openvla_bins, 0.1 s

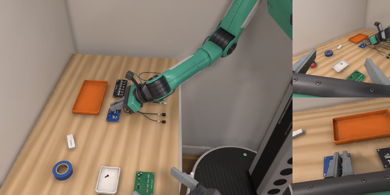R -129 36 1033, -82 35 45, 9 -70 71, 7. L 26 196 587, -67 -36 65, 74 -26 62, 110. Camera 1665, 0 -74 -68

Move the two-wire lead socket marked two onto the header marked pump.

128 129 129 128 128 128 1 128 128 128 128 128 128 255
